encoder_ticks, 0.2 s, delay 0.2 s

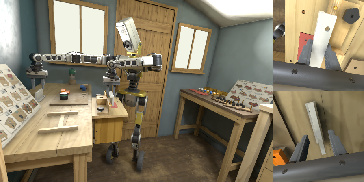R joints 90 57 -95 38 94 -87 -50, 495 -572 972, 0 0 -100, 53 -85 0, 44. L joints 99 5 -102 84 100 -80 107, 430 -41 983, 0 0 -100, 51 -86 0, 27. Torso joints 441. Base. Camera 1258 298 1251, -95 -18 -25, -21 97 10
3077,2697,962,2485,3121,1058,1474,44,3177,2109,885,3003,3190,1140,3269,27,441,0,0,2048

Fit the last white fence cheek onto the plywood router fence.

3021,2694,975,2478,3130,1103,1469,44,3140,2102,870,2921,3166,1151,3199,17,441,0,0,2048
